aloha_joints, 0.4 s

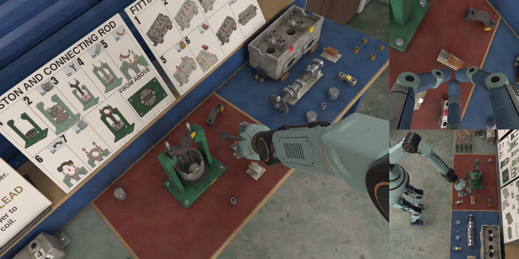R joints 14 29 109 19 -2 55, 587 -159 84, 58 -18 -80, -1 -98 22, 7, tips 0 -13 145, 9 5 144, -10 6 144. Torso joints 274. Base. Camera 269 166 863, 49 -27 -83, -69 -71 -17
[0.241, 0.501, 1.896, 0.323, -0.040, 0.952, 0.05, 0.000, -0.013, 0.145, 0.009, 0.005, 0.144, -0.010, 0.006, 0.144, 0.274, 0.000, 0.000, 0.000]

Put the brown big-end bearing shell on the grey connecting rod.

[0.474, 0.708, 1.486, 0.794, 0.622, 0.555, 0.12, 0.000, -0.016, 0.147, 0.014, 0.008, 0.147, -0.014, 0.008, 0.147, 0.274, 0.000, 0.000, 0.000]
